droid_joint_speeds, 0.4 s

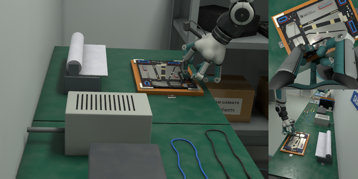R joints -50 63 124 58 -34 153, 391 209 34, 49 -16 -86, -83 -39 -40, 26, tips 0 -8 145, 26 -8 108, 16 22 108, -15 22 108, -26 -8 108. Torso joints 866. Base. Camera 503 1506 488, 4 -93 -37, -100 -6 6

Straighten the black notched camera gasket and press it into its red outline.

[0.06, -0.04, 0.03, -0.09, 0.08, -0.25, 0.84, 0.000, 0.000, 0.000, 0.000, 0.000, 0.000, 0.000, 0.000, 0.000, 0.000, 0.000, 0.000, 0.000, 0.000, 0.000, 0.000, 0.000, 0.000, 0.000]
